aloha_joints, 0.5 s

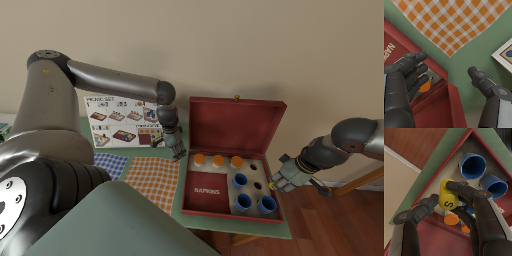R joints 111 32 -119 114 -62 8 10, 489 -127 153, 4 8 -100, -94 35 -1, 29, tips 0 -23 145, 23 5 146, 0 23 146, -23 6 147. L joints 115 64 -125 128 -73 1 38, 401 317 132, -1 -1 -100, 38 93 -1, 69, tips 0 44 145, 23 -42 147, 0 -42 146, -23 -42 147. Torso joints 772. Base. Head 32 46. Camera 123 44 680, 59 36 -72, 52 -85 0
[2.000, 1.114, -2.183, 2.226, -1.279, 0.022, 0.670, 0.54, 0.000, 0.044, 0.145, 0.023, -0.042, 0.147, 0.000, -0.042, 0.146, -0.023, -0.042, 0.147, 1.943, 0.556, -2.079, 1.982, -1.079, 0.140, 0.175, 0.23, 0.000, -0.023, 0.145, 0.023, 0.005, 0.146, 0.000, 0.023, 0.146, -0.023, 0.006, 0.147, 0.772, 0.000, 0.000, 0.000, 0.551, 0.799]

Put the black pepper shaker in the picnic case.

[1.968, 1.072, -2.220, 1.918, -1.231, 0.074, 0.394, 0.54, 0.000, 0.043, 0.145, 0.023, -0.043, 0.147, 0.000, -0.043, 0.146, -0.023, -0.042, 0.147, 1.900, 0.446, -2.050, 1.884, -1.075, 0.147, 0.200, 0.11, 0.000, -0.015, 0.142, 0.023, 0.006, 0.146, 0.000, 0.015, 0.144, -0.023, 0.004, 0.146, 0.773, 0.000, 0.000, 0.000, 0.548, 0.798]
